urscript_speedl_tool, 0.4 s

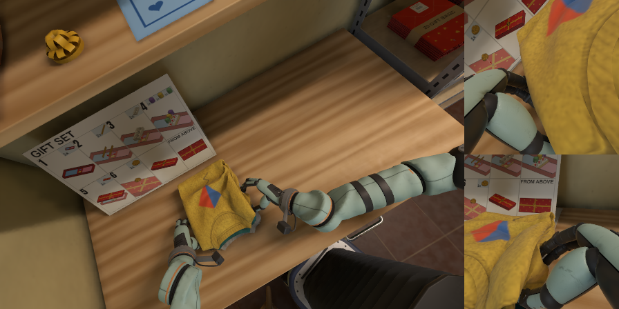R -60 597 89, -71 66 -24, -39 -9 92, 44, tips 13 11 104, 18 67 105, 3 68 105. L -229 629 -5, -2 100 3, 54 3 -84, 54, tips 12 -6 104, 18 -73 105, 4 -72 105. Base. Camera 655, -16 92 35, 99 17 0

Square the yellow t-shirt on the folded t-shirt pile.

speedl(in_tool([0.000, 0.000, 0.000, 0.00, 0.00, 0.00]), a=5) # right
rq_move(114) # right
set_thumb([0.000, 0.000, 0.000]) # right
set_index([0.000, 0.000, 0.000]) # right
set_middle([0.000, 0.000, 0.000]) # right
speedl(in_tool([0.003, 0.002, 0.000, 0.00, 0.00, 0.00]), a=5) # left
rq_move(139) # left
set_thumb([0.002, -0.039, -0.006]) # left
set_index([0.000, 0.030, -0.001]) # left
set_middle([0.000, 0.016, -0.001]) # left
set_base([0.000, 0.000, 0.000])
